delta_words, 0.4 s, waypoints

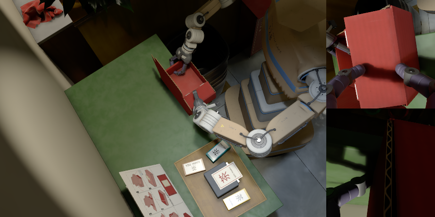R -179 1677 798, -50 77 -40, 66 4 -75, 2, tips 0 -16 143, 0 3 140. L -59 1580 603, -11 73 67, 30 67 -68, 43, tips 0 29 146, 0 -30 147. Base. Camera 2549, -13 93 33, 99 14 0

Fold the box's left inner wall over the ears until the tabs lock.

R right 5 down 16 near 2 ccw 1 tipright 1 close 2t500529485i500471480 L right 6 down 31 near 1 ccw 1 open 3i500497501 B500500500
